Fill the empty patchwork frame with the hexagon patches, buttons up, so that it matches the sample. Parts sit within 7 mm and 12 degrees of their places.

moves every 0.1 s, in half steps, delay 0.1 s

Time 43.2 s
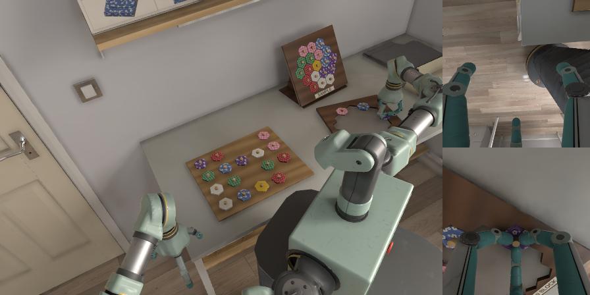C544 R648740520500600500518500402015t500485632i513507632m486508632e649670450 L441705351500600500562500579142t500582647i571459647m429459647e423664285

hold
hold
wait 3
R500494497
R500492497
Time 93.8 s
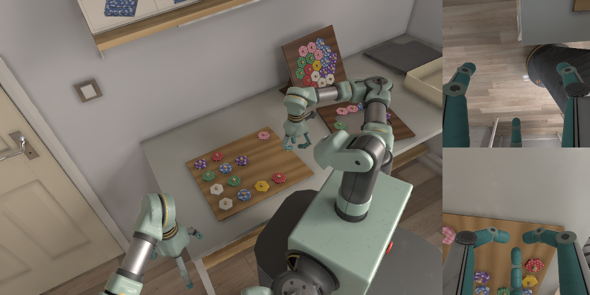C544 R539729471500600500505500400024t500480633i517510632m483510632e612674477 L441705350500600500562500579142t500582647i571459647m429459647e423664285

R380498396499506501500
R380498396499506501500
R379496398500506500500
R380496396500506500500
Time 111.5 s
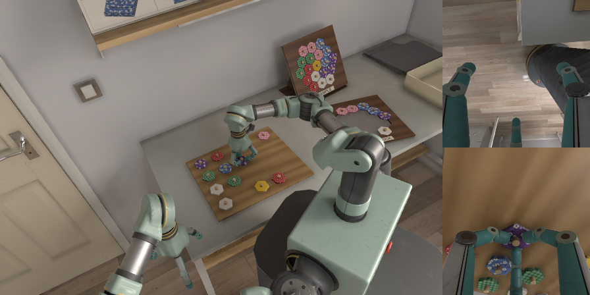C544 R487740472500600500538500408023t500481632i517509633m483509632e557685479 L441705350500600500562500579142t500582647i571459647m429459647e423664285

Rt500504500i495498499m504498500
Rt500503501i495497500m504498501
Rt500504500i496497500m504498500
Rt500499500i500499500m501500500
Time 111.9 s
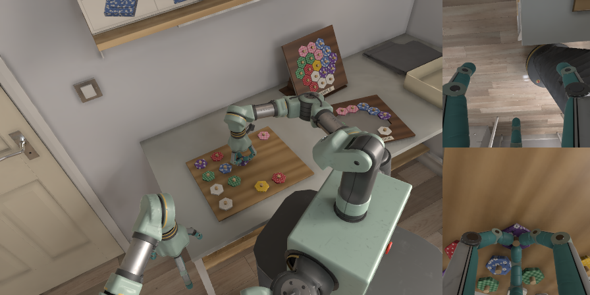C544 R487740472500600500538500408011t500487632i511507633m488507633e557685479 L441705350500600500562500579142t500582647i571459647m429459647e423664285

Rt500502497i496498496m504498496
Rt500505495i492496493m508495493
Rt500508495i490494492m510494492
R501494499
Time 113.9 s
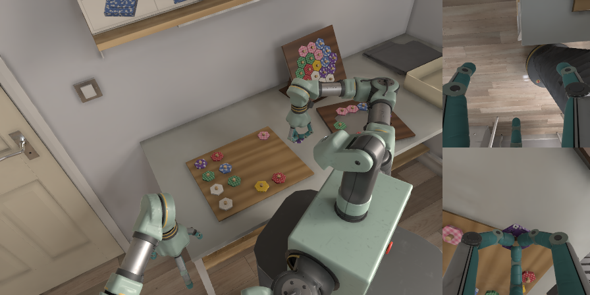C544 R550729486499600500531500405008t500488631i510505632m489506632e619674473 L441705350500600500562500579142t500582647i571459647m429459647e423664285

R656496533500506497500
R656498533500506497500
R657498534501506499500
R659498533500506500500
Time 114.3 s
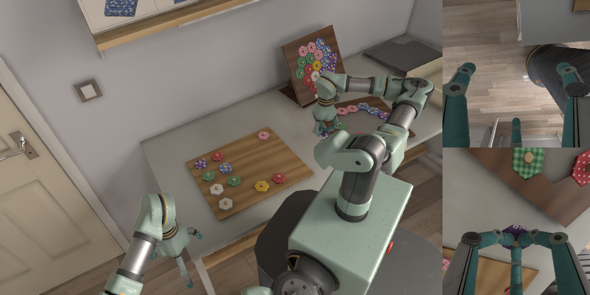C544 R576729492500600500528500404008t500488631i510505632m489506632e639669460 L441705351500600500562500579142t500582647i571459647m429459647e423664285

R657496531500506500500
R657496531500506500500e552482436
R656496533501506499500
R656498533501506499500
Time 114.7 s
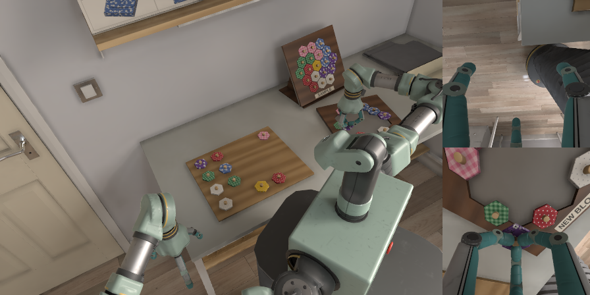C544 R602729498500600499524499403008t500488631i510505632m489506632e651664447 L441705351500600500562500579142t500582647i571459647m429459647e423664285

R652504531501506499500
R643508529501506499500
R625516524501506499500e510506484
R603522520
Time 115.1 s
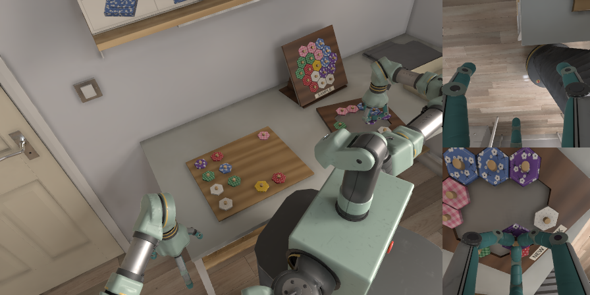C544 R628730504500600499521499402008t500488631i510505632m489506632e656662440 L441705351500600500562500579142t500582647i571459647m429459647e423664285

R571522514
R545516508501502499500
R523510503i490495493m509494494
hold
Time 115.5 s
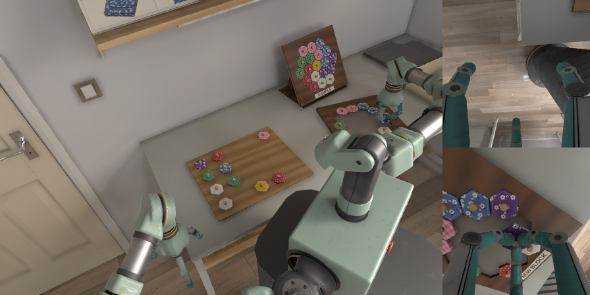C544 R642734507500600500519500402008t500488631i510505632m489506632e656664439 L441705351500600500562500579142t500582647i571459647m429459647e423664285

hold
hold
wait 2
R499496496
R496496496
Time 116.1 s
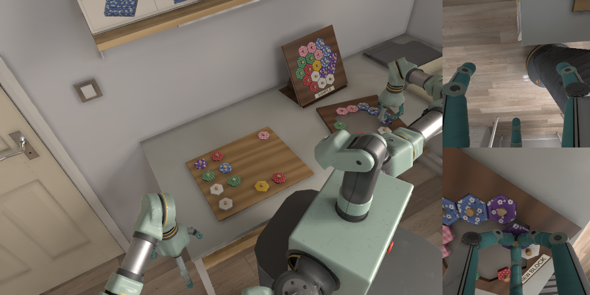C544 R644735508501600500518500402008t500488632i509505632m489506632e656664439 L441705351500600500562500579142t500582647i571459647m429459647e423664285

hold
hold
R500496497
hold
hold
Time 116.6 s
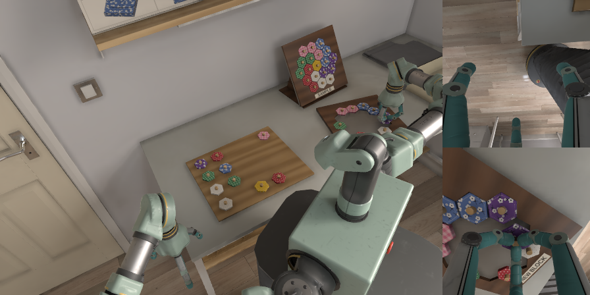C544 R643735507501600500518500402008t500488632i509505632m489506632e656664439 L441705351500600500562500579142t500582647i571459647m429459647e423664285

R503504497
R503510497
R503516497
R500518497
R500516497
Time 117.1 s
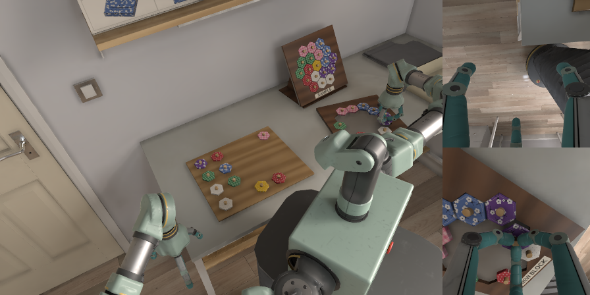C544 R643737507501600500518500402008t500488632i509505632m489506632e656665439 L441705351500600500562500579142t500582647i571459647m429459647e423664285

R500514497
R503510497
R503508497
R504504496
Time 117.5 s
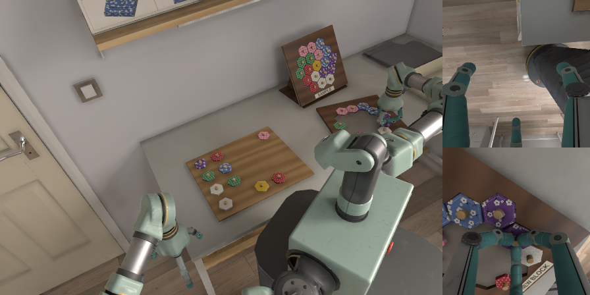C544 R643740507501600500518500402008t500488632i509505632m489506632e656666440 L441705351500600500562500579142t500582647i571459647m429459647e423664285

R504502496
hold
hold
hold
Rt500503498i495498497m505497497
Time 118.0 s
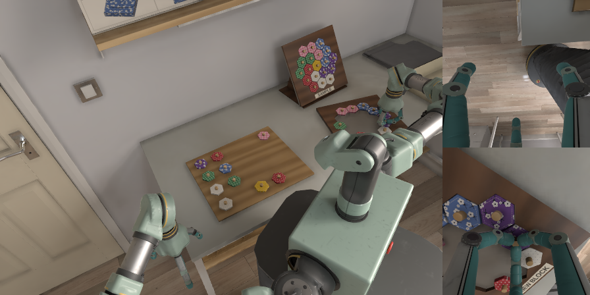C544 R644740507500600500518500402009t500487632i510506632m488506632e656666439 L441705351500600500562500579142t500582647i571459647m429459647e423664285

Rt500501500i499500500m501500500
R501496499t500498500i501501500m499501500
Rt500497500i503502500m498502500
Rt500496500i504502500m497502500
Rt500495500i506503500m495503500
R500496497
hold
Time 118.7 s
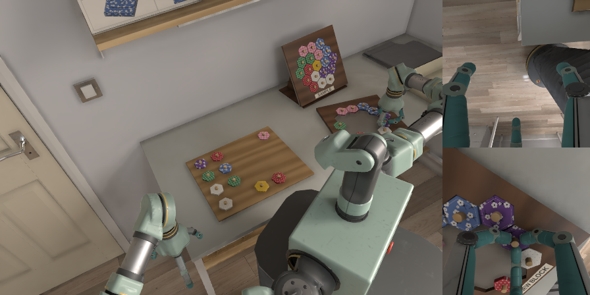C544 R644740507501600500518500402019t500482632i514508632m485509632e656666439 L441705351500600500562500579142t500582647i571459647m429459647e423664285

hold
Rt500500501i501501501
hold
R500496497
R500494497
R500492497
R500484497
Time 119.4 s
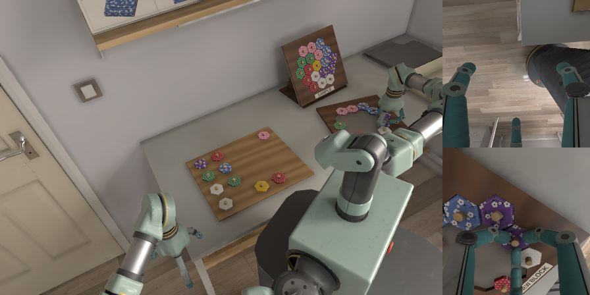C544 R644740507501600500518500402024t500481633i517510633m483510632e657666439 L441705351500600500562500579142t500582647i571459647m429459647e423664285

R500474497
R489462494
R469450486
R439448474e504484490
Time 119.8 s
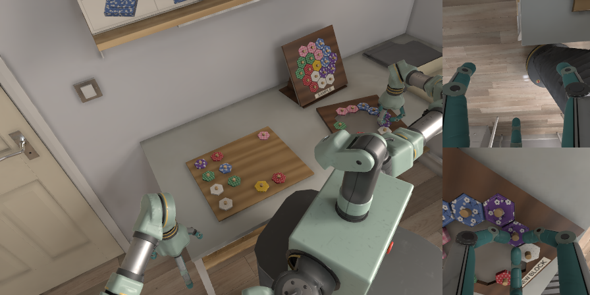C544 R643736507500600500518500402024t500481633i517510633m483510632e657664439 L441705351500600500562500579142t500582647i571459647m429459647e423664285

R406454461e503492494
R378468450
R358482445
R348490440
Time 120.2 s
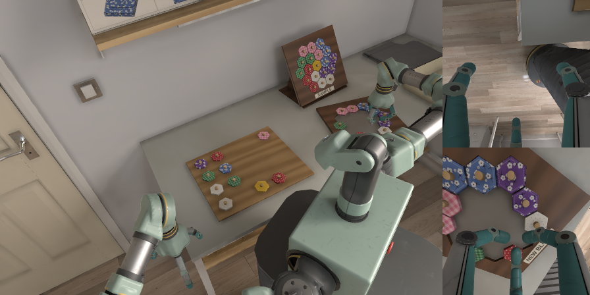C544 R627729501501600500518500402024t500481633i517510633m483510632e657662437 L441705350500600500562500579142t500582647i571459647m429459647e423664285

R344496439e476520541
R343498438
R343496438500500503500
R343496438
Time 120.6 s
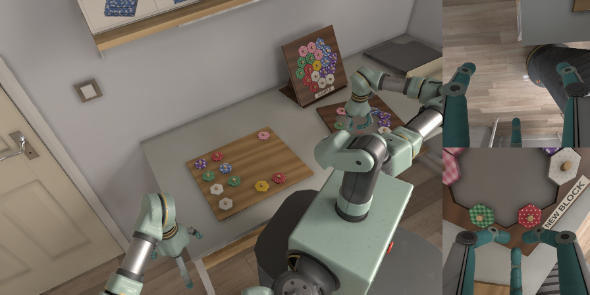C544 R601729491501600500518500402024t500481633i517510633m483510632e654664443 L441705351500600500562500579142t500582647i571459647m429459647e423664285

R345496438
R343498438499502501500
R344498439
R343498438
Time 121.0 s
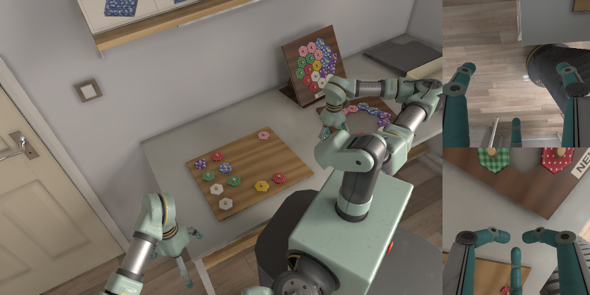C544 R575729480500600500518500402024t500481633i517510633m483510632e643668456 L441705351500600500562500579142t500582647i571459647m429459647e423664285

R345498438
R344496436
R344496436e332528579
R343496438
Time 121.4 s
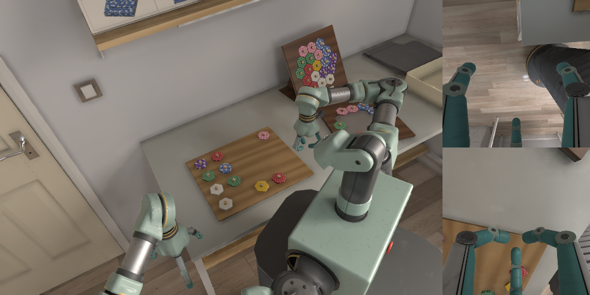C544 R548729470501600500518500402024t500481633i517510633m483510632e622674472 L441705351500600500562500579142t500582647i571459647m429459647e423664285

R344496439
R344496439
R344498436
R344498436
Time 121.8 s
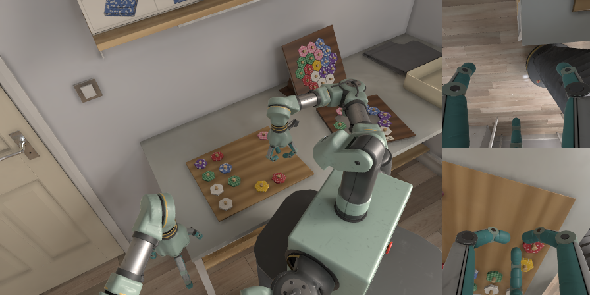C544 R522729460501600500517500402024t500481633i517510633m483510632e592677482 L441705350500600500562500579142t500582647i571459647m429459647e423664285

R344498436
R344496439500502503500
R344496439
R348498440
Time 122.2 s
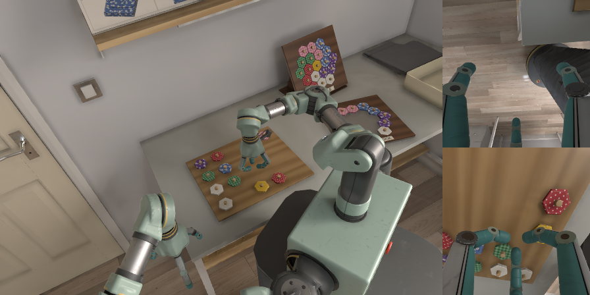C544 R495729450500600500517500401024t500481633i517510633m483510632e561679481 L440705350500600500562500579142t500582647i571459647m429459647e423664285

R354498440
R368498446
R388500454
R418500467
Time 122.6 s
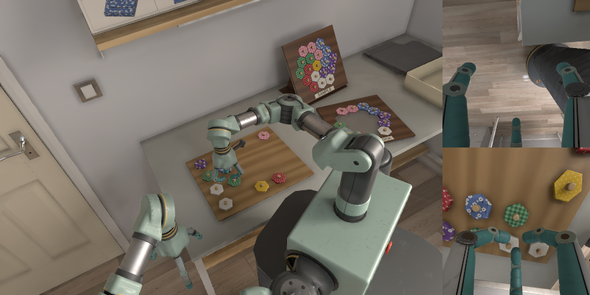C544 R471729440500600500517500401024t500481633i517510633m483510632e536679472 L440705350500600500562500579142t500582647i571459647m429459647e423664285

R446500478
R470498488
hold
hold
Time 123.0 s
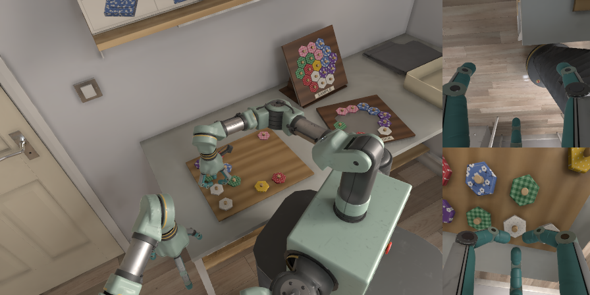C544 R461729436500600500517500401024t500481633i517510633m483510632e525678465 L440705350500600500562500579142t500582647i571459647m429459647e423664285

R501498501500500500500
hold
hold
R503510500500498500500
R504522501500496500500
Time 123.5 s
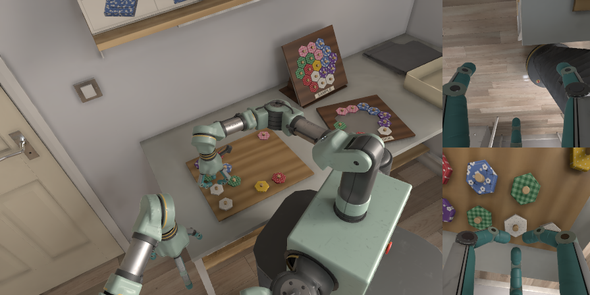C544 R460729436500600500517500401024t500481633i517510633m483510632e524678465 L440705350500600500562500579142t500582647i571459647m429459647e423664285

R504536501
R503540503500496500500
R501538501
R503532500
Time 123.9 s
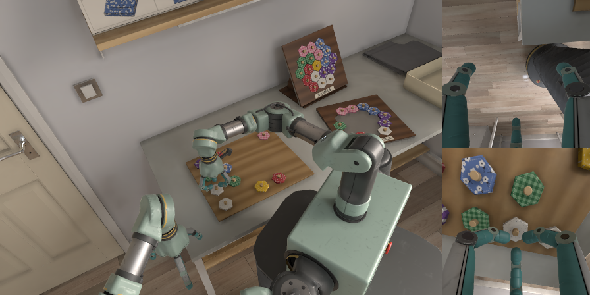C544 R460734436500600500519500402024t500481633i517510633m483510632e525681465 L440705350500600500562500579142t500582647i571459647m429459647e423664285

R503524500
R503514500
R503506500
hold
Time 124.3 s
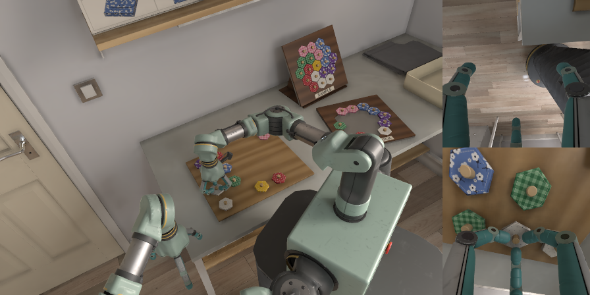C544 R460739436500600500519500402024t500481633i517510633m483510632e525684464 L440705350500600500562500579142t500582647i571459647m429459647e423664285

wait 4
R504498501
hold
R506498503
hold
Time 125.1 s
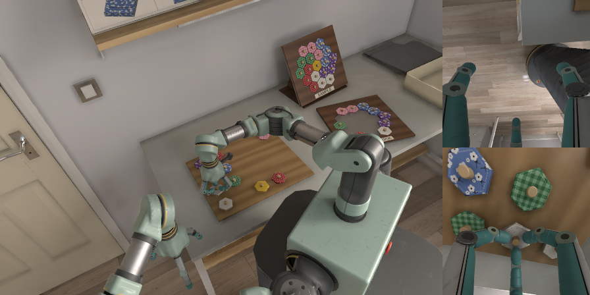C544 R461740436500600500519500402024t500481633i517510633m483510632e525685464 L440705350500600500562500579142t500582647i571459647m429459647e423664285

hold
hold
Rt500504500i496498500m504498500
Rt500505500i496497500
Rt500505500i495497500m504498500
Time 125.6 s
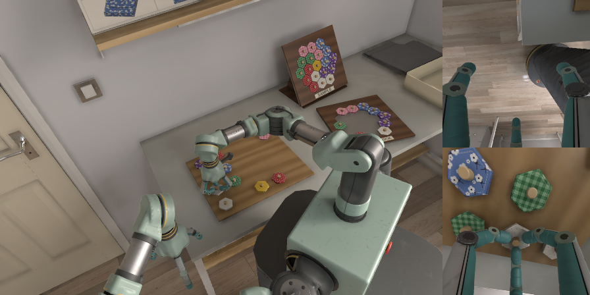C544 R461740437500600500519500402020t500483633i515509633m484509632e525685465 L440705350500600500562500579142t500582647i571459647m429459647e423664285

Rt500504500i495497500m504498500
Rt500504500i495497500m504498500
Rt500504500i495497500m504498500
Rt500501499i498499498m502499499
Rt500503497i494497495m506497496
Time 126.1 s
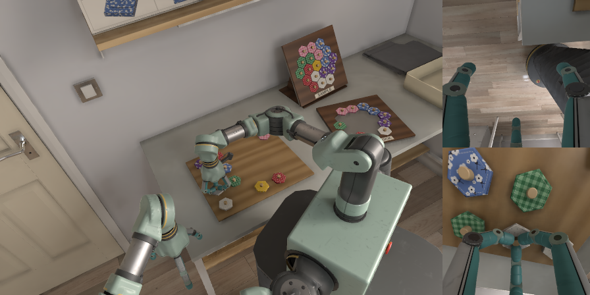C544 R461740437500600500519500402009t500488633i510506634m488507633e525685465 L440705350500600500562500579142t500582647i571459647m429459647e423664285

Rt500506494i490495491m510495492
Rt500508494i489494491m510494491
R503496500t500507495i490494492m510494492
R503482500m510494493
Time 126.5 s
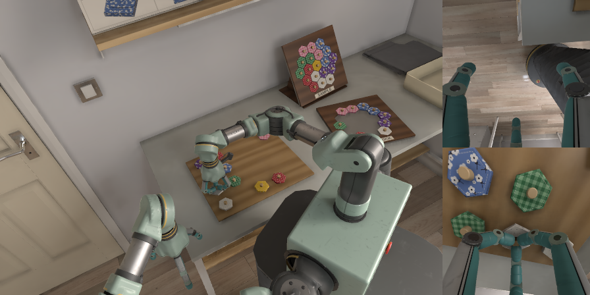C544 R461740437500600500519500402008t500488632i509505632m489506632e525685465 L440705350500600500562500579142t500582647i571459647m429459647e423664285

R506466500
R521450507
R545444517
R579450531
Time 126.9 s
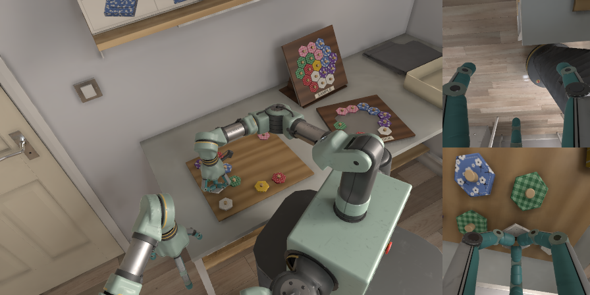C544 R461736437500600500519500402008t500488632i509505632m489506632e526682465 L440705350500600500562500579142t500582647i571459647m429459647e423664285

R609462540
R632476548
R646488554
R652496557
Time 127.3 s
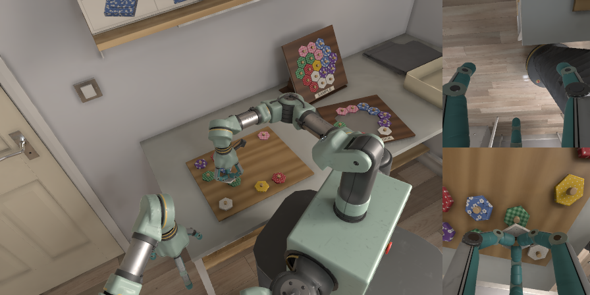C544 R477729443500600500519500402008t500488632i509505632m489506632e540678474 L440705350500600500562500579142t500582647i571459647m429459647e423664285

R653498555e656508541
R655498554
R655498554
R655498554500502500500
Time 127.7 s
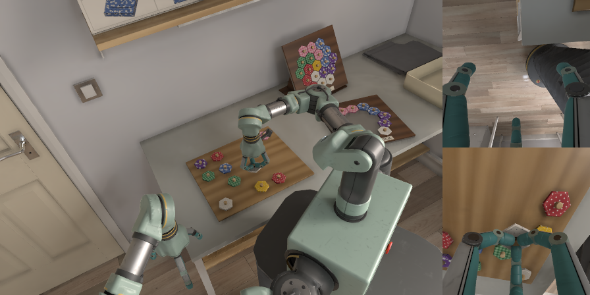C544 R502729453500600500519500402008t500488632i509505632m489506632e566679482 L441705350500600500562500579142t500582647i571459647m429459647e423664285

R653498553
R653498553
R655498551
R655498551
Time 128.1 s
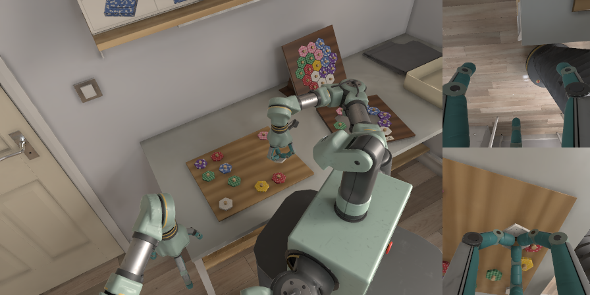C544 R528729462499600500518500402008t500488632i510505632m489506632e596677481 L441705350500600500562500579142t500582647i571459647m429459647e423664285

R655496551
R655498548
R655498548
R656498547
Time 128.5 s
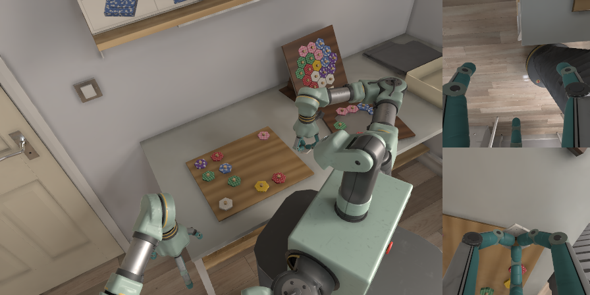C544 R554729471499600500518500402008t500488632i510505632m489506632e625673471 L441705350500600500562500579142t500582647i571459647m429459647e423664285

R656496547
R656496544501502499500e597472402
R656496544e584478403
R656498544e569480410
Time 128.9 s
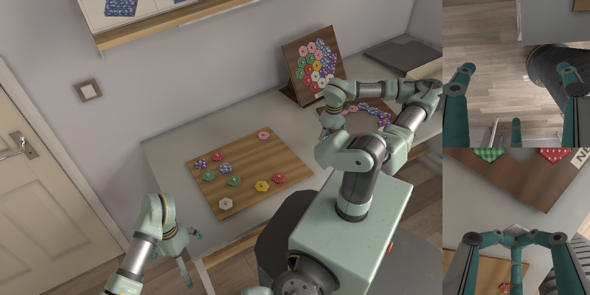C544 R580729479499600500518500402008t500488632i510505632m489506632e646667454 L441705350500600500562500579142t500582647i571459647m429459647e423664285

R655498545e556476418
R652502543e542480432
R643508540e531488446
R625516533
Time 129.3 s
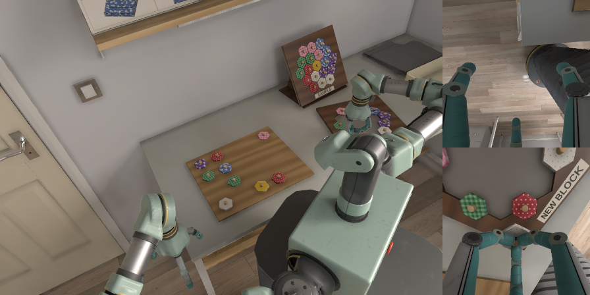C544 R606729487499600500517500402008t500488632i510505632m489506632e657663439 L441705350500600500562500579142t500582647i571459647m429459647e423664285

R601524526
R571524516
R545518511
hold
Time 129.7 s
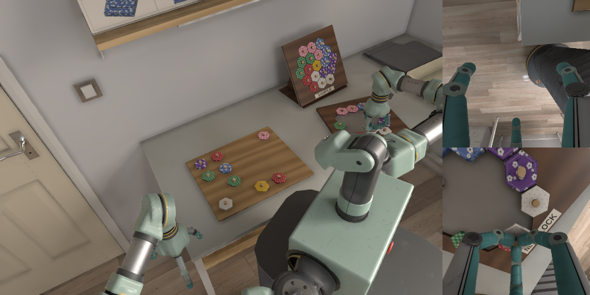C544 R624733493499600500518500402008t500488632i510505632m489506632e660663433 L441705351500600500562500579142t500582647i571459647m429459647e423664285

R508502500
hold
R500498497t500506496i490495493m509493492
hold
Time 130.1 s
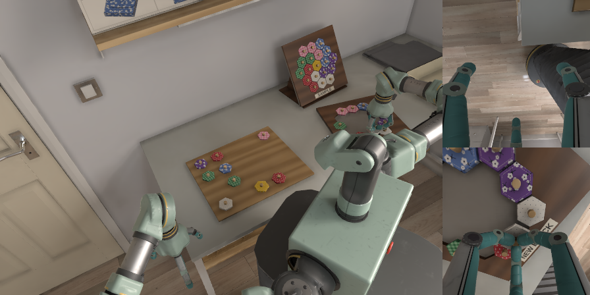C544 R627735493500600500518500402008t500488632i509505632m489506632e660663432 L441705351500600500562500579142t500582647i571459647m429459647e423664285

hold
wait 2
R497496497
hold
hold
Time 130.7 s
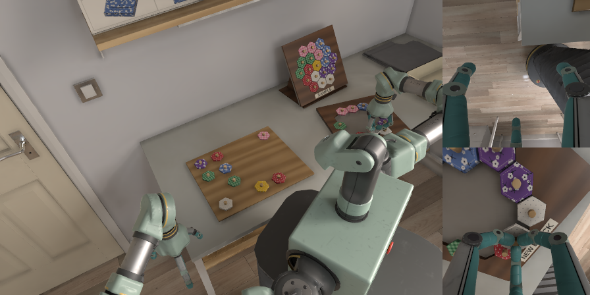C544 R627735494500600500517500402008t500488632i509505632m489506632e660663432 L441705351500600500562500579142t500582647i571459647m429459647e423664285

hold
R500504494500502500500
R500510494500504500500
R500516494
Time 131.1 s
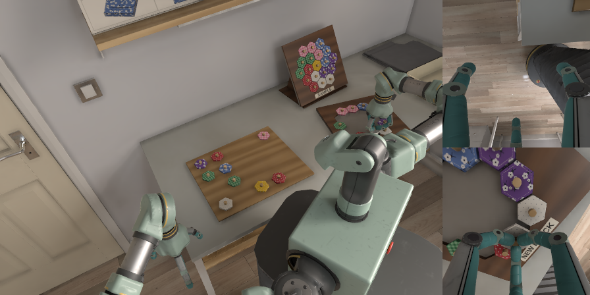C544 R627735493500600500517500401008t500488632i509505632m489506632e660663433 L441705351500600500562500579142t500582647i571459647m429459647e423664285

R500516497
R500516497
R500514497
R501512496
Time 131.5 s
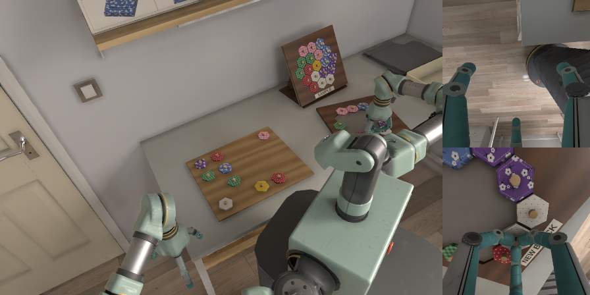C544 R627738493500600500516500401008t500488632i509505632m489506632e660664433 L441705351500600500562500579142t500582647i571459647m429459647e423664285

R501508496
R501504493
hold
hold
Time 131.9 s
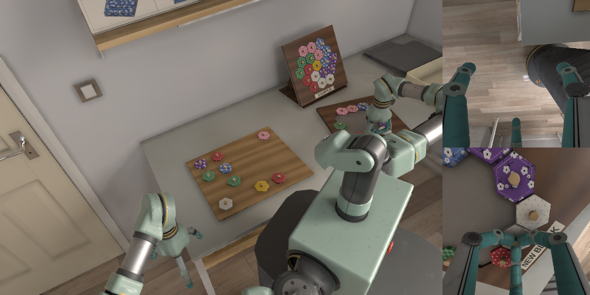C544 R627740493500600500516500401008t500488632i509505632m489506632e660665433 L441705351500600500562500579142t500582647i571459647m429459647e423664285

hold
Rt500503498i495498497m505497497
Rt500501500i499500500m501500500
Rt500499500i501501500m499501500
Rt500497500i502502500m497502500
Rt500496499i503502499m497502499
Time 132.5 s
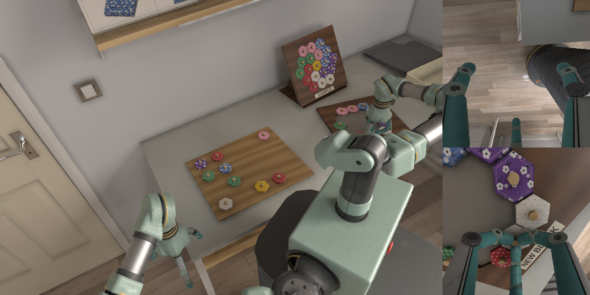C544 R627740493500600500516500401010t500487633i510505633m488506632e660665433 L441705351500600500562500579142t500582647i571459647m429459647e423664285

Rt500494500i506504500m495503500
Rt500495500
Rt500498501m498502501
hold
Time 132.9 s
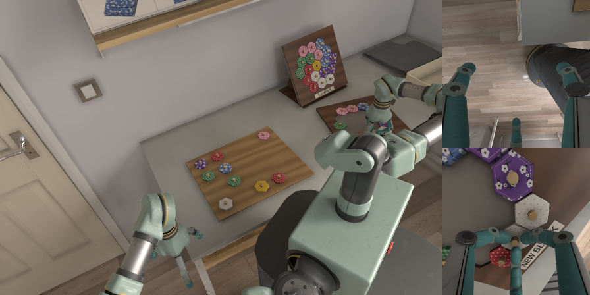C544 R627740492500600500516500401021t500481632i515508632m484509632e660665433 L441705351500600500562500579142t500582647i571459647m429459647e423664285

Ri501501500
R500496497
R500494497
hold
R501492499
R500486497
